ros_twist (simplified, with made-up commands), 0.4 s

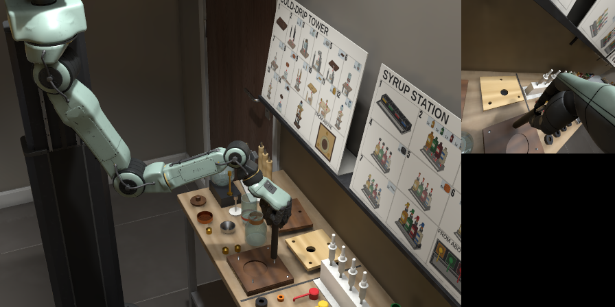R 369 560 191, 0 0 -100, 74 68 0, 7, tips 20 38 148, 21 73 150, 8 54 75, -14 52 68. Base. Camera 1899 -165 1520, -79 30 -54, 36 93 -1

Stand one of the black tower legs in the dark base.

twist: {linear: {x: 0.000, y: 0.004, z: -0.011}, angular: {x: 0.00, y: 0.00, z: 0.00}}
gripper: {position: 0.000}
thumb: {thumb_x: 0.000, thumb_y: 0.000, thumb_z: 0.000}
index: {index_x: 0.000, index_y: 0.000, index_z: 0.000}
middle: {middle_x: 0.000, middle_y: 0.000, middle_z: 0.000}
ring: {ring_x: 0.000, ring_y: 0.000, ring_z: 0.000}
cmd_vel: {linear: {x: 0.000, y: 0.000}, angular: {z: 0.000}}
